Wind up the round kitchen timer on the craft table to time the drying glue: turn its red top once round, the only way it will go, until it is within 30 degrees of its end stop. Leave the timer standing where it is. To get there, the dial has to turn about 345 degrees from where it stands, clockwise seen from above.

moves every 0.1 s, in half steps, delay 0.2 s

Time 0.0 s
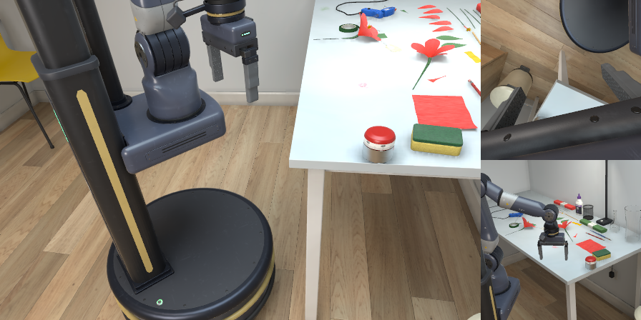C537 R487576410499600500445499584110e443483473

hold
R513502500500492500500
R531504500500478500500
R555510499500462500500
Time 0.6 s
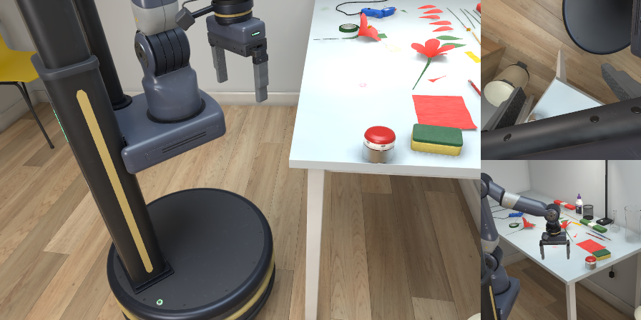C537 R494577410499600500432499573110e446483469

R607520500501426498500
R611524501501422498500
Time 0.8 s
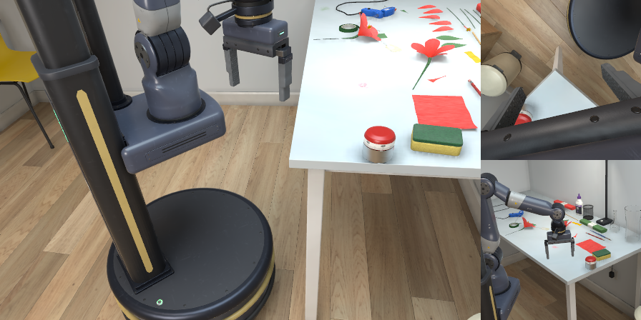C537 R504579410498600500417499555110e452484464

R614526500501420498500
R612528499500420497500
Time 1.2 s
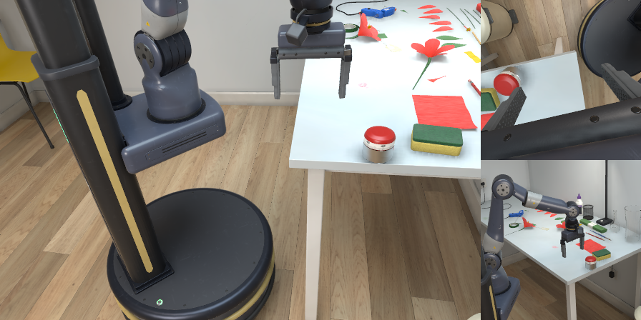C537 R528585410499600500400499498110e468489455

R607544500501420498500
R594548499500426500500
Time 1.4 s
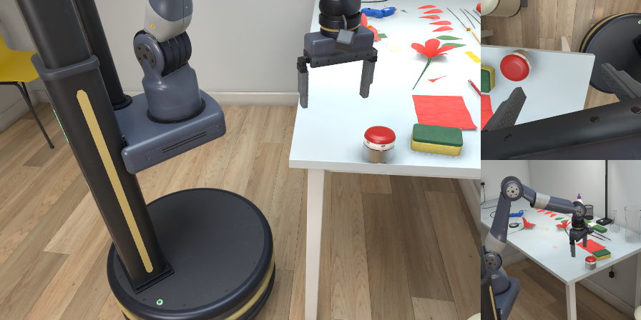C537 R540589410499600500405499468110e477493451

R578550500498436499500
R555542499500450497500
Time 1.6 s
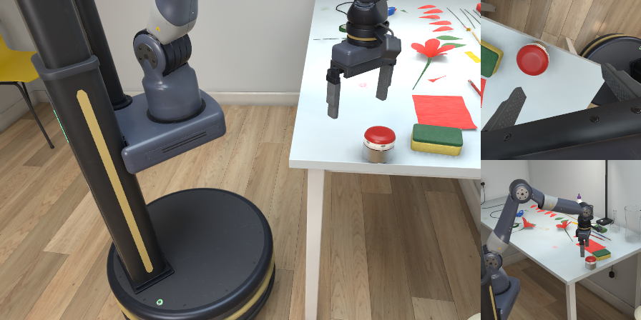C537 R551594410498600501418498442110e486499448

R537536499500462497500
R520524498500478497500
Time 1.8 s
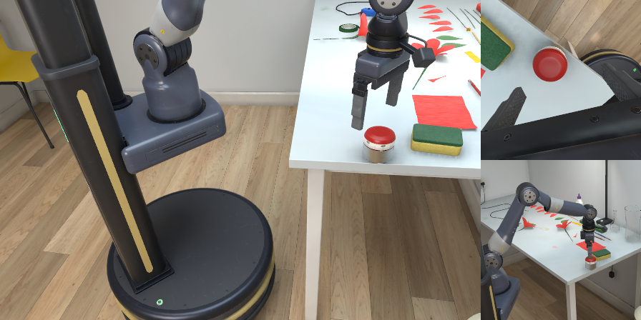C537 R558599410498600500431499427110e492503446

hold
R500500500500498500500
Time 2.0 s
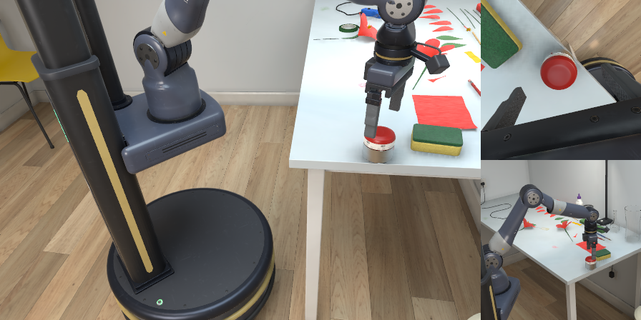C537 R560602410499600500439499421110e494505445

hold
R499500502500500500489
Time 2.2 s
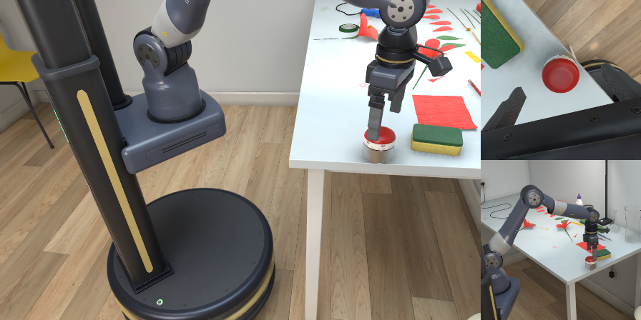C537 R560602410499600500439499420110e495505445

R497508503
R495522506500498500477
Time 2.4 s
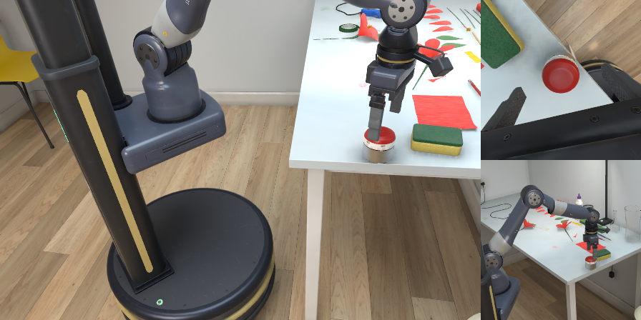C537 R560603410498600500440499420109e495505445

R494532508
R495536506498498499484
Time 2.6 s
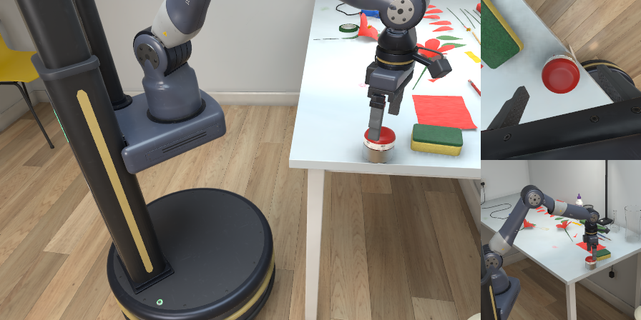C537 R560605410498600500440499420091e495506445

R497534503
R499528502
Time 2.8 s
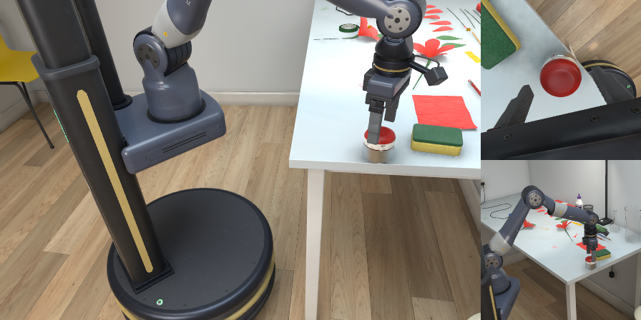C537 R559609411499600500441499420077e496507445

R499518502
hold
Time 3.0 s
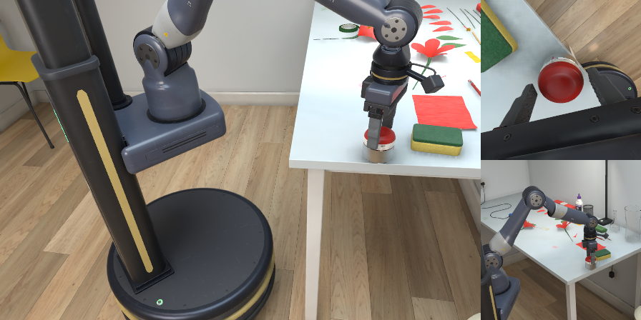C537 R559612411499600500441499419075e497508444

hold
R497498500501500498460
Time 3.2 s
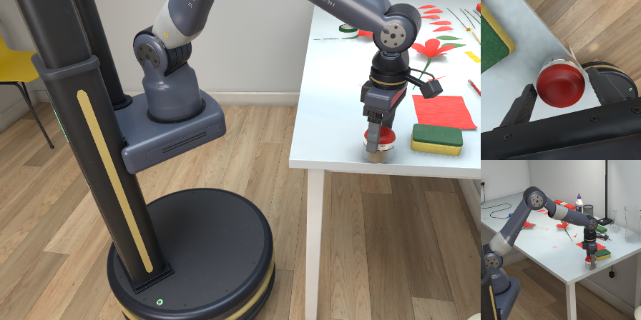C537 R559613411499600500441499419075e497508444

R497498500501500498460
R500498500500500500460
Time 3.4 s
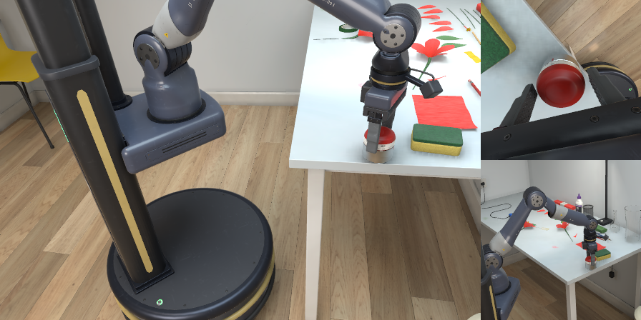C537 R559613411499600500441500419074e497508444

R500498500500500500460
R500500500500500500490
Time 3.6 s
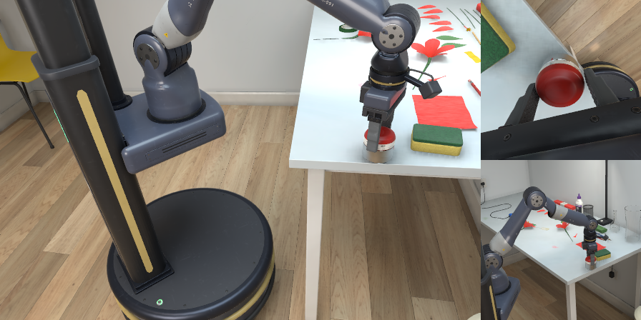C537 R559613411499600500441500419061e497508444

R499500502500500500490
R499500502500500500490
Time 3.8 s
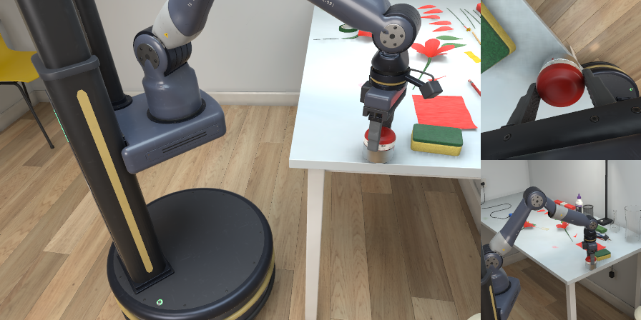C537 R559613411499600500441500419061e497508444

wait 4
R500508500
R500514500500504500500
R500516500500524500500
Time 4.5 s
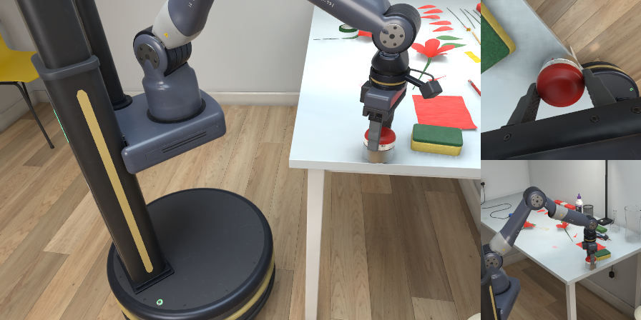C537 R559613411499600500441500419061e497508444

R499516502500550500500
R499516502500576500500
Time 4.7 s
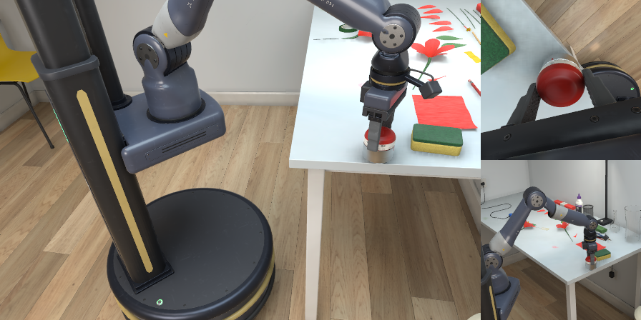C537 R559613411499600500435500424061e497508444

R500516500500596503500
R500516500500604503500
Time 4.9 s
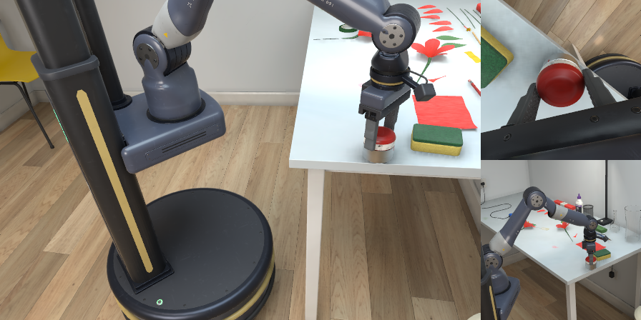C537 R559613411500600500417500445061e497508444

R500516500500606500500
R500516500502606501500
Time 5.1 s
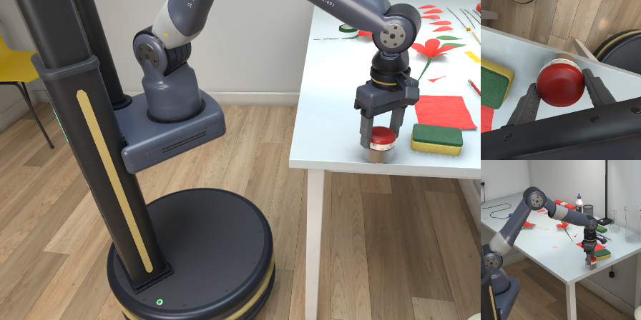C537 R559613411499600500402499481061e498508444

R500516500502606501500
R500516500502606501500
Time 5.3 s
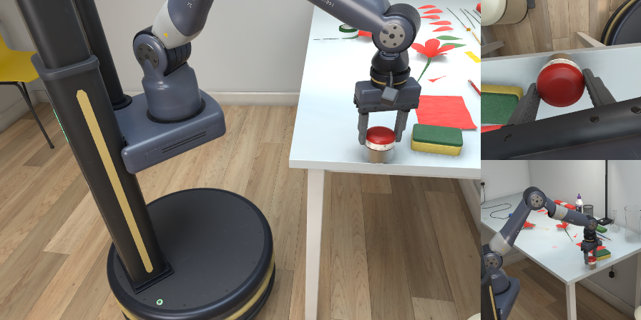C537 R560613411500600500402500520061e498508444

R500516500502606501500
R500516500502606501500
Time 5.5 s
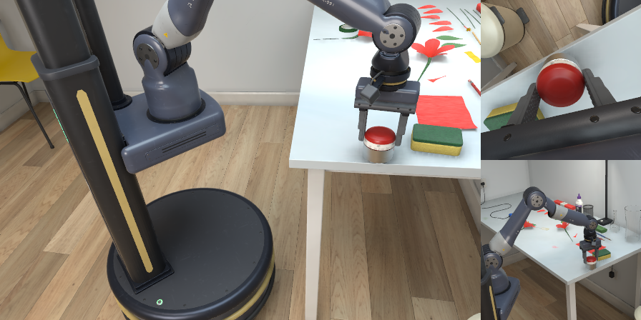C537 R560613411500600500418500557061e498508444

R500516500502606501500
R500516500502606501500
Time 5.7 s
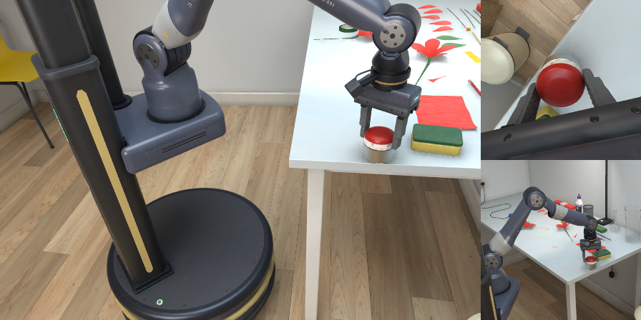C537 R560613411500600500446500584061e498508444

R497516500502606501500
R497516500502606501500
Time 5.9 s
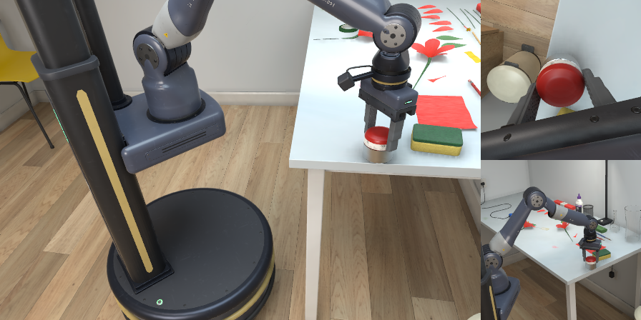C537 R560613411499600499483500599061e498508444

R497516500502608501500
R497516500502606501500
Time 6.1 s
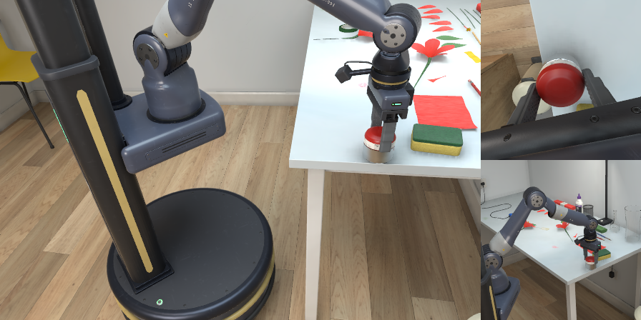C537 R560613411499600499523501597061e498508444

R497516500503606500500
R497516500503606500500
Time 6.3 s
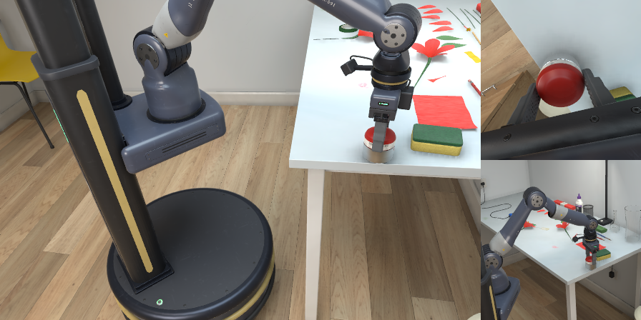C537 R560613411499600499560501580061e498508444

R499516502502606501500
R499516502502606501500
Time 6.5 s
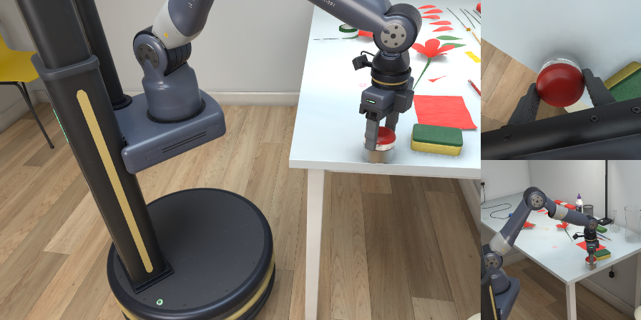C537 R560613411499600499586501551061e498508444

R499516502501606498500
R499516502501606498500
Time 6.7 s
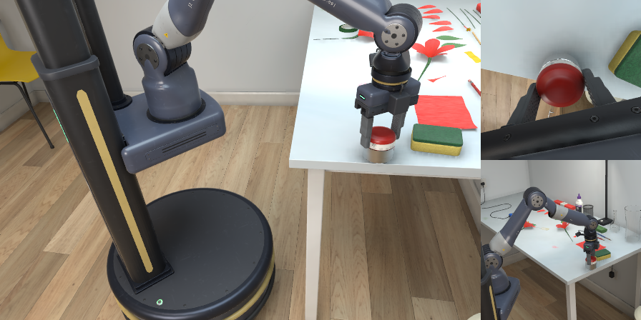C537 R559613411499600500599501513061e498509444

R499516502501606498500
R499516502501606498500
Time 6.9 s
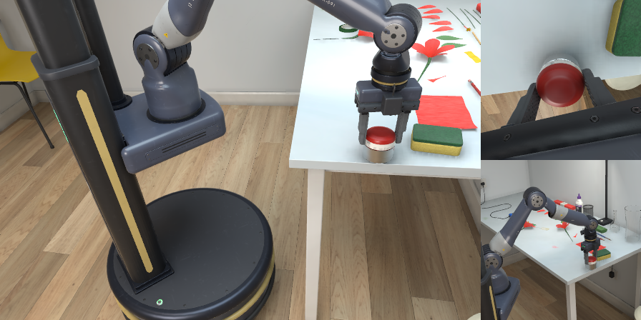C537 R559613411499600500596501473061e498508444

R499516502500606500500
R499516502500606500500
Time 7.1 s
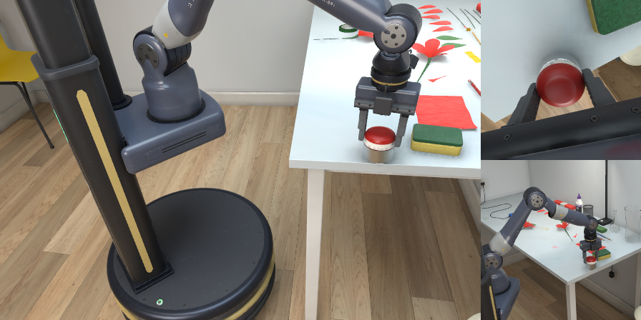C537 R559613411499600500578501438061e498508444

R499516502500606500500
R499516502500606500500
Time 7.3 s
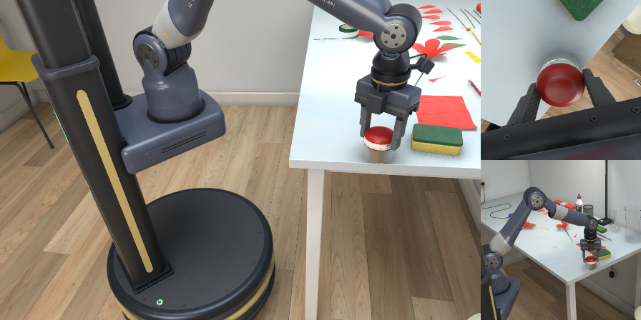C537 R559613411499600500548501412061e498508444

R499516502500602500500
R499516502500582500500
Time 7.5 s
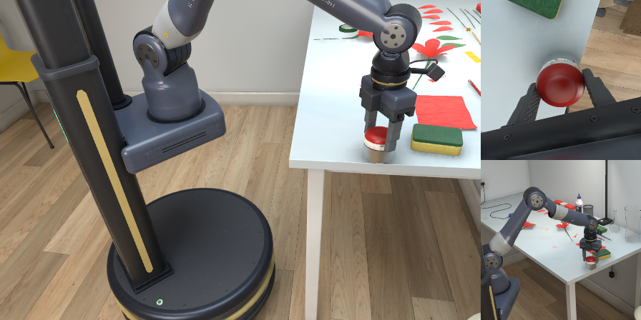C537 R559613411499600500510500401061e498508444

R499516502500558500500
R499516502500530500500
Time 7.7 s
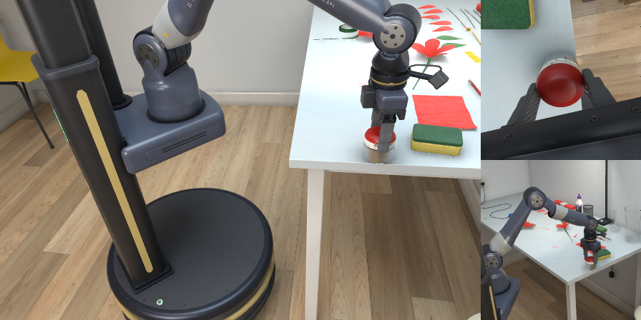C537 R559613411499600500478500402061e498508444

R499516502500510500500
hold
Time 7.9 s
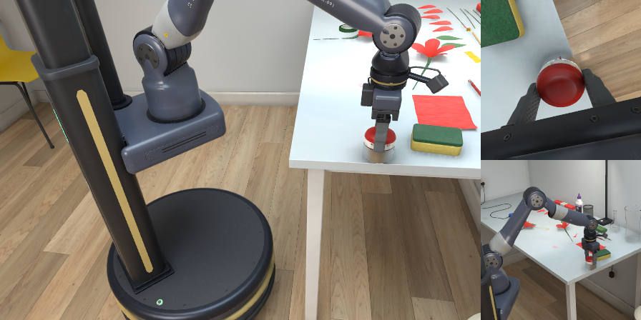C537 R559613411499600500466500406061e498508444

hold
R499508502500500500510
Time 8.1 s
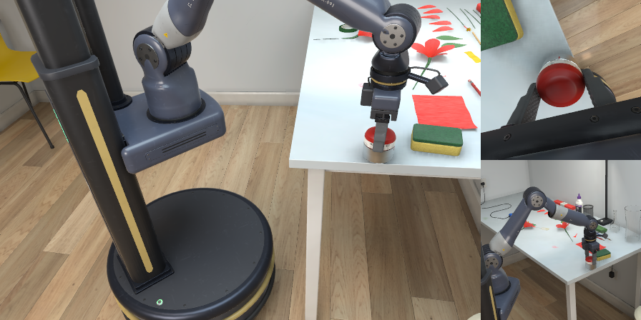C537 R559613411499600500466500406061e498508444

R499500502500500500514
hold
R500496500
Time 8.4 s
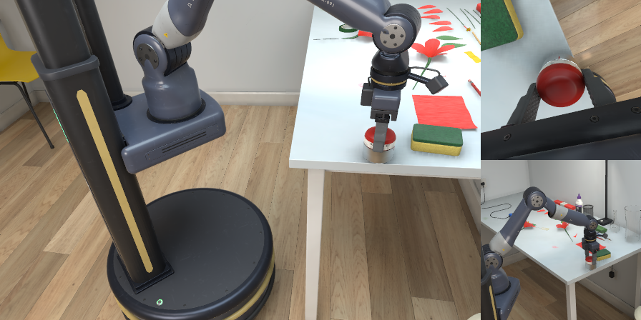C537 R559614411499600500466500406066e497508444

hold
R500494500500500500515
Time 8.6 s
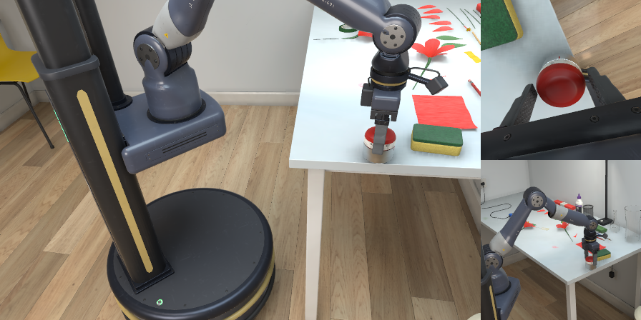C537 R559614411499600500466500406075e497508444

R499476502
R499454502500500500522
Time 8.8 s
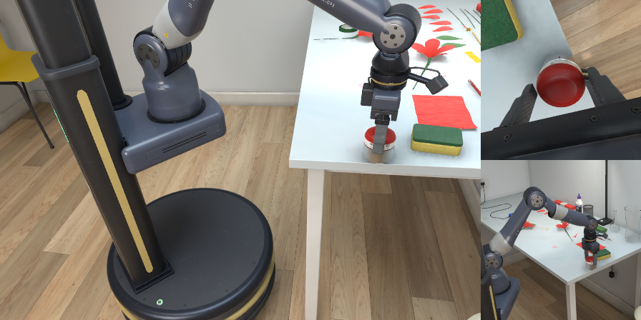C537 R559613411499600500466500406079e497508444

R500430500
R500416500500500500511
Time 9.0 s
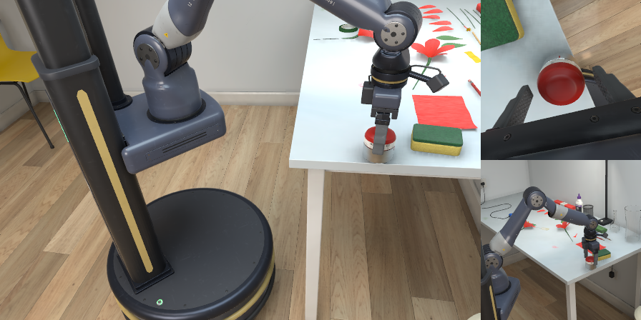C537 R559610411499600500466500406094e496506445

R499420502
R499438502
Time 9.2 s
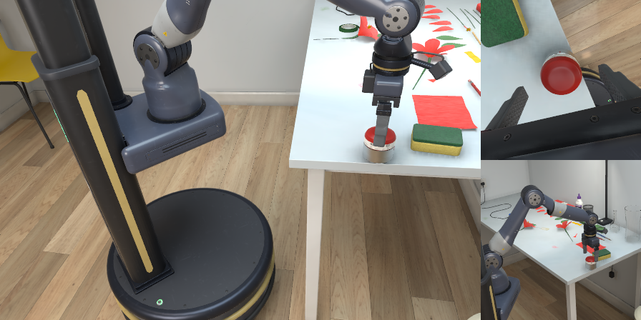C537 R560602411499600500466500406109e493503447

R499466502
hold
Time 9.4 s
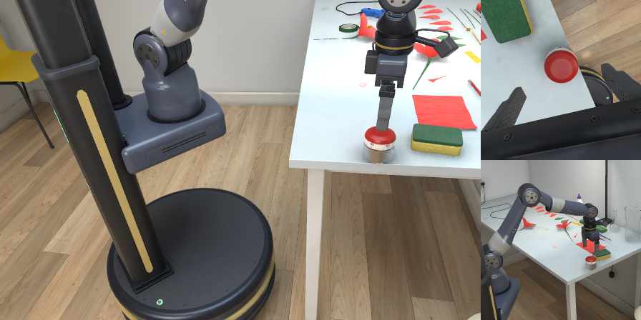C537 R559593411499600500466500406109e491502448

hold
hold
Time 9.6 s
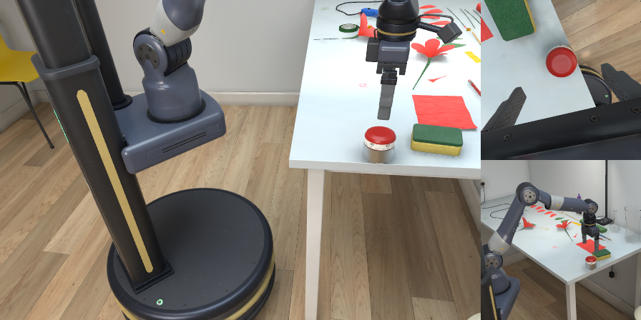C537 R559591411499600500466500406109e490501448

hold
hold
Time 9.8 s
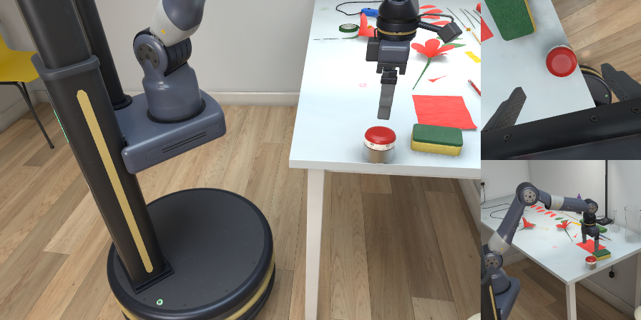C537 R559591411499600500466500406109e490501448

hold
hold
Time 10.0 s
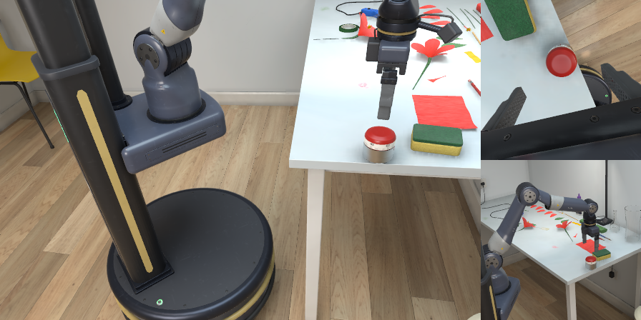C537 R560591411499600500466500406109e490501448

hold
hold
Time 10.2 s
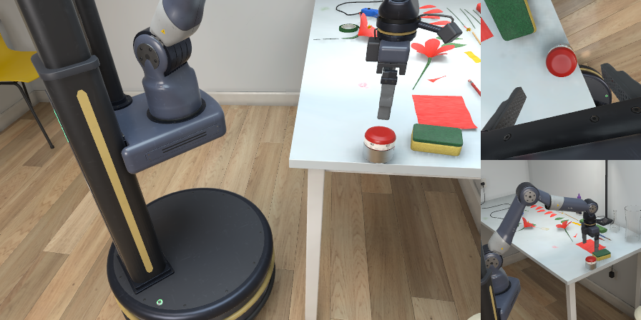C537 R560591411499600500466500406109e491501448

hold
hold
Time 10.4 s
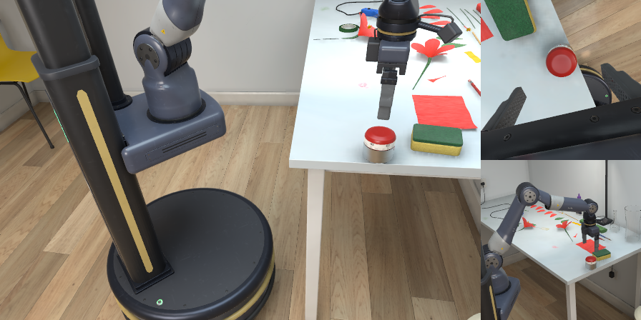C537 R560591411499600500466500406109e490501448

done
